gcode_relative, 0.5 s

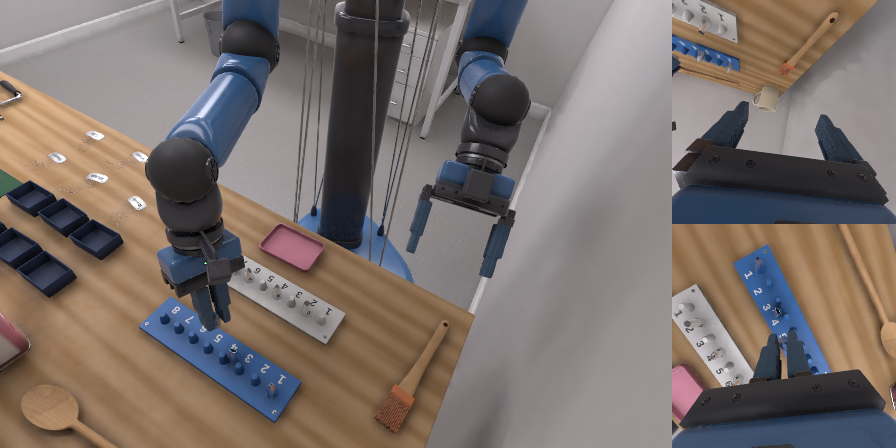R 595 -213 75, 31 11 -94, 69 -71 14, 14. L 535 107 185, 72 -22 -65, 26 97 -4, 94. Base. Camera 870 -71 593, -68 4 -74, -5 99 9

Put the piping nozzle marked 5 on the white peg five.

T1 G91 G1 X-83.1 Y44.3 Z-4.1 A0.0 B0.0 C0.0 S11.2
